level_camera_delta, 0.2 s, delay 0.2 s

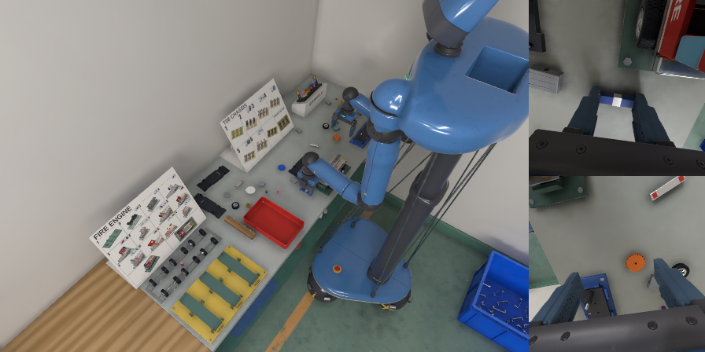R 402 1327 1368, 0 100 0, -79 0 61, 94. L 203 1429 1052, 0 100 0, 75 0 -66, 44. Base. Camera 1444, 0 78 62, 100 0 0

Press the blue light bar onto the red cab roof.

L502450500500500500490 B500500500
